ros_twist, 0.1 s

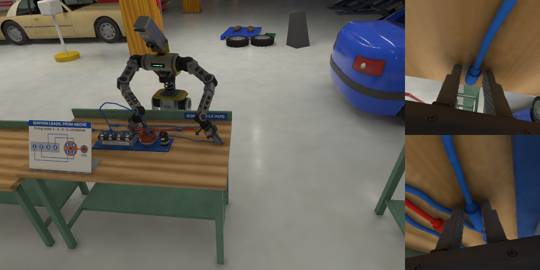R 508 -79 15, 2 -50 -86, 100 4 1, 25. L 474 574 16, -4 57 -82, -100 -8 0, 30. Base. Camera 1846 969 1013, -78 -29 -55, -31 95 -6

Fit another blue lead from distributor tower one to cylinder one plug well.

right_twist: {linear: {x: 0.000, y: 0.000, z: 0.000}, angular: {x: 0.02, y: -0.01, z: -0.08}}
right_gripper: {position: 0.000}
left_twist: {linear: {x: 0.000, y: 0.000, z: 0.000}, angular: {x: 0.02, y: -0.01, z: -0.01}}
left_gripper: {position: 0.000}
cmd_vel: {linear: {x: 0.000, y: 0.000}, angular: {z: 0.00}}
